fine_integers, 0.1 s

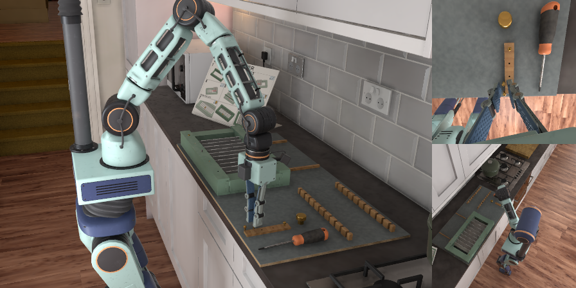R 337 -297 52, -1 0 -100, 23 -97 0, 18. Base. Camera -135 -1335 712, 30 88 -36, 95 -32 1
33665,-29712,5201,31179,3668,-98,1818,0,0,0

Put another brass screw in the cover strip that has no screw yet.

33649,-29613,4601,31150,3667,-98,1823,-8,-15,-1
